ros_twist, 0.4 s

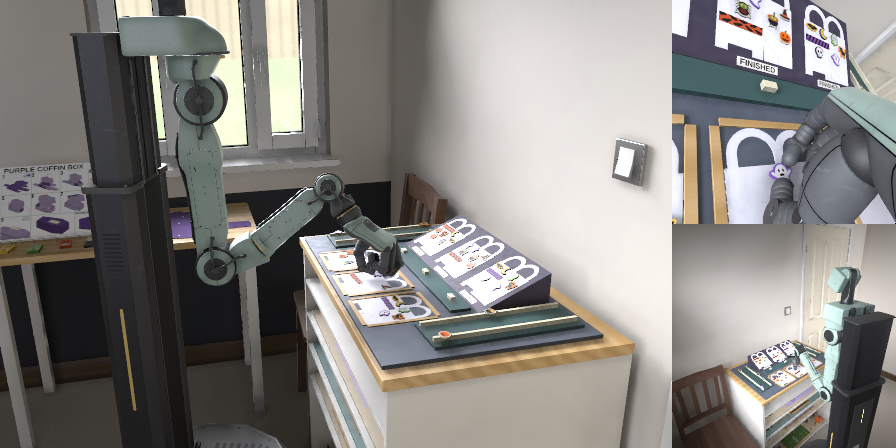R 492 32 19, 0 0 -100, 94 -35 0, 6, tips 22 37 128, 24 73 130, 8 52 82, -13 50 73. Base. Camera 495 -1429 619, -7 95 -30, 100 7 -2

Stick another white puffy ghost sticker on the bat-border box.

twist: {linear: {x: 0.002, y: 0.001, z: -0.018}, angular: {x: 0.00, y: 0.00, z: 0.00}}
gripper: {position: 0.005}
thumb: {thumb_x: 0.000, thumb_y: -0.004, thumb_z: 0.001}
index: {index_x: 0.000, index_y: 0.004, index_z: 0.002}
middle: {middle_x: 0.000, middle_y: 0.000, middle_z: 0.000}
ring: {ring_x: 0.000, ring_y: 0.000, ring_z: 0.000}
cmd_vel: {linear: {x: 0.000, y: 0.000}, angular: {z: 0.000}}
